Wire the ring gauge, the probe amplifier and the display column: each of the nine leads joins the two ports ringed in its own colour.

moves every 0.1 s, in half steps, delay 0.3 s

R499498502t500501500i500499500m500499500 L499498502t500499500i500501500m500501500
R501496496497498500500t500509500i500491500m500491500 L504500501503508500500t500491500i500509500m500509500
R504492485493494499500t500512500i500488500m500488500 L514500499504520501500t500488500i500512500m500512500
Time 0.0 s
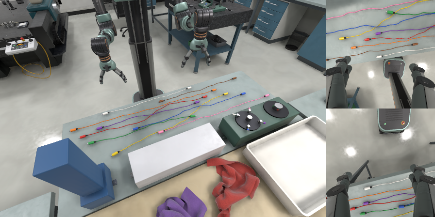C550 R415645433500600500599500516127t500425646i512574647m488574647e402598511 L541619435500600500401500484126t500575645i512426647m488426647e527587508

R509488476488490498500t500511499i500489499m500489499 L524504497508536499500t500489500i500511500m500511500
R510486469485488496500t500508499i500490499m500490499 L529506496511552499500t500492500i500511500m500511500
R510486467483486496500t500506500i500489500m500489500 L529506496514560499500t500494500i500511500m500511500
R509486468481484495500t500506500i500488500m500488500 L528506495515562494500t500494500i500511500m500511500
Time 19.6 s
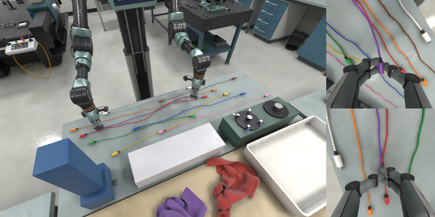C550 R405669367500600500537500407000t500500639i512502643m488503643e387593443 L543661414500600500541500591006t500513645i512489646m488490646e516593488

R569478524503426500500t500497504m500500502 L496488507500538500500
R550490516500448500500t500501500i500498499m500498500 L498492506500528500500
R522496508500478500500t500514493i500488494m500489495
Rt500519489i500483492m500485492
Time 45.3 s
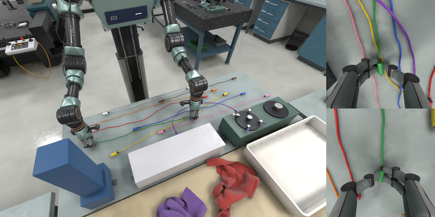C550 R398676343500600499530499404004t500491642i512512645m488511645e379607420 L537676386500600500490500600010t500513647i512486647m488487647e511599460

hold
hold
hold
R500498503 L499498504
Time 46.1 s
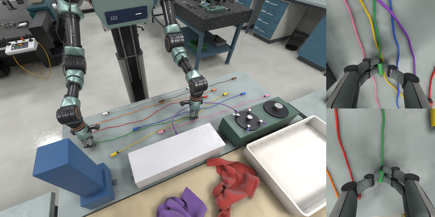C550 R398675343500600500530500404000t500493642i512510645m488510645e379607420 L537676386500600500490500600005t500511645i512489647m488489646e511600460

R541432516498448499500t500491506i500505504m500505504 L487462502497538500500
R534464513500462500500t500494506i500503504m500502504 L493476502497528500500
R516490506t500496505i500501503
Rt500500502i500498501m500498501
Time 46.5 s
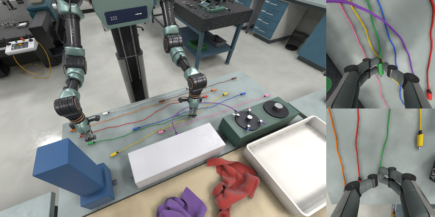C550 R404661345500600499548499412000t500499640i512504643m488504643e379607421 L535670386499600500505500600005t500511645i512489647m488489646e509601461

Rt500507497i500495498m500494498
Rt500518490i500486493m500485493 L500498503500500500500
Rt500525485i500480490m500480489
Rt500518489i500486493m500485492
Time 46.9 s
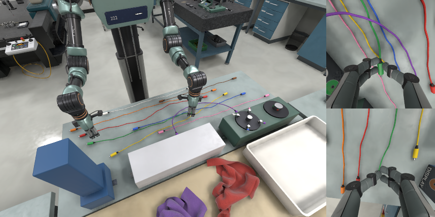C550 R407659346500600499558500419000t500494645i512506646m488505647e382608422 L534668386499600499514501599005t500511645i512489647m488489646e508602462

R492496501500508500500t500511493i500491496m500490495 L500498503
R480494496500520500500t500495499i500505500m500505499
R470494493500534500500t500481501i500517501m500518501
R464494493500542500500t500479502i500520502m500520502
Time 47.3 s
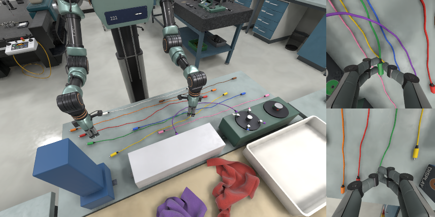C550 R407659346500600499557499418000t500499643i512502645m488502645e382608421 L534668386499600499514501599005t500511645i512489647m488489646e508602462

R463494495500538500500i500515502
R465494494500530500500
R477494496500516500500
Rt500500501m500500499
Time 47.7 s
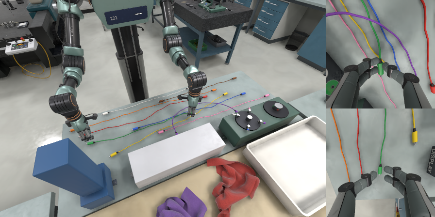C550 R401658344500600500538500408015t500484644i512515646m488515646e378607420 L534668386499600499514501599005t500511645i512489647m488489646e508602462

hold
R502498504500500500500
hold
R500508503
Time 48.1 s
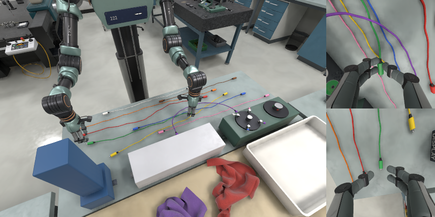C550 R396658343500600500525500403029t500477646i512522647m488522646e374605419 L534668386499600499514501599005t500511645i512489647m488489646e508602462

R502524501
R503540500
R504552501
R503554503
R500552503
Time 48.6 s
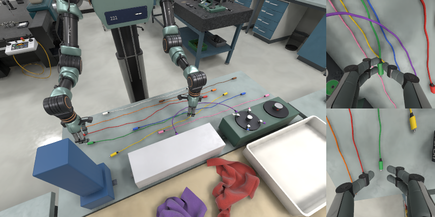C550 R396660343500600500525500403028t500477646i512522647m488522646e375606419 L534668386499600499514501599005t500511645i512489647m488489646e508602462

R500540503
R502528504
R500514503
hold
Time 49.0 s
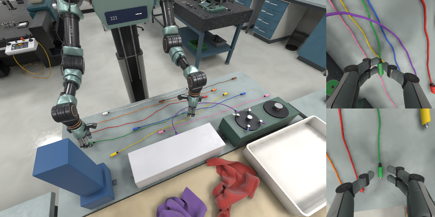C550 R397672342500600500525500403028t500477646i512522647m488522646e378606420 L534668386499600499514501599005t500511645i512489647m488489646e508602462

hold
hold
R499500502t500503500i500498500m500499501
Rt500506500i500494500m500496501
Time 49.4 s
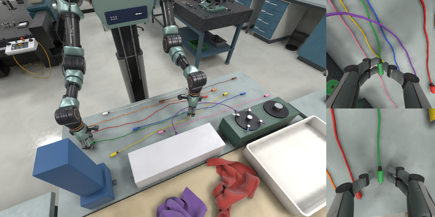C550 R397676342500600500525500403028t500477646i512522647m488522646e379606419 L534668386499600499514501599005t500511645i512489647m488489646e508602462

hold
Rt500506500i500494500m500494500
R497500503500502500500t500506500i500494500m500494500
Rt500506500i500494500m500494500
Rt500507500i500494500m500494500
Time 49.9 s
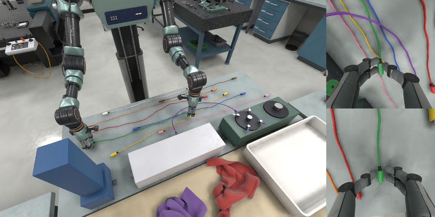C550 R397676342500600500525500403020t500482646i512517647m488519647e379606419 L534668386499600499514501599005t500511645i512489647m488489646e508602462

Rt500502499i500499499m500494499
Rt500507497i500495498m500495498
Rt500518491i500487494m500488494
Rt500528484i500479490m500481490
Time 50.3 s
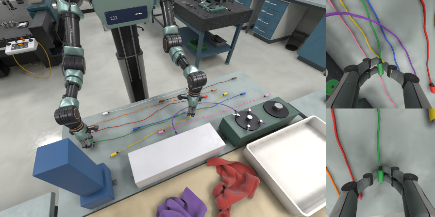C550 R397676342500600500524500403010t500486647i512512647m488513648e379606419 L534668386499600499514501599005t500511645i512489647m488489646e508602462

Rt500529483i500477489m500479489
Ri500478489
hold
Rt500525486i500480490m500481491
